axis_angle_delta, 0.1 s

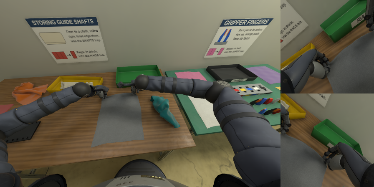R 568 42 891, 5 10 -99, 98 18 7, 0, tips 18 47 121, 26 56 126, 4 53 124, -13 49 122, -28 52 109. L 545 247 864, 4 -7 -100, -100 -4 -4, 0, tips 17 -45 120, 21 -59 123, 4 -60 123, -12 -60 122, -28 -62 110. Base. Head 0 48. Camera 129 0 1366, 67 0 -74, 0 -100 0

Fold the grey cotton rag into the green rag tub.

right position: 0.0 0.0 0.0; rotation: -0.79 0.61 -0.09 0.1; thumb: 0.1 2.2 -1.2; index: -0.6 -1.8 -0.8; middle: 0.1 -0.6 -0.3; ring: 0.0 0.0 0.0; little: 0.0 0.0 0.0
left position: -0.3 0.0 -0.1; rotation: -0.01 -1.00 -0.03 0.6; thumb: 0.2 -1.6 -0.7; index: -0.1 1.3 -0.4; middle: 0.1 0.6 -0.2; ring: 0.0 0.3 0.0; little: 0.0 0.3 0.0
base: 0.0 0.0 0.0
